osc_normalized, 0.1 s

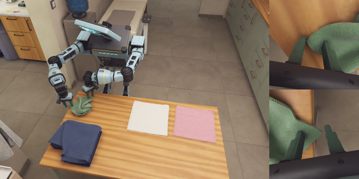R 621 -233 814, -2 9 -100, 22 -97 -9, 41. L 488 -95 816, 8 -4 -100, 81 -57 9, 33. Base. Camera 1586 494 2033, -71 -13 -69, -18 98 0

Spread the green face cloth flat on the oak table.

[-0.005, 0.008, -0.001, 0.005, -0.003, -0.001, 0.50, 0.007, -0.005, 0.003, -0.004, -0.008, -0.001, 0.49, 0.000, 0.000, 0.000]
